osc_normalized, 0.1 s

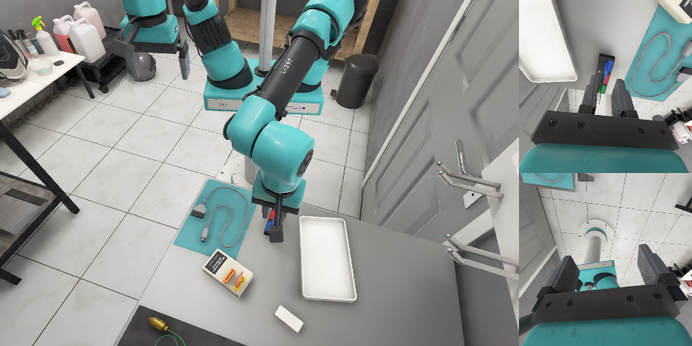R 510 -241 272, 0 0 -100, 0 -100 0, 94. L 745 18 90, -1 0 -100, -26 -96 0, 24. Camera 1057 -35 615, -62 3 -78, -1 100 4

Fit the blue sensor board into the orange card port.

[0.000, 0.000, 0.000, 0.000, 0.000, 0.000, -1.00, 0.000, 0.000, -0.031, 0.000, 0.000, -0.014, 0.49]
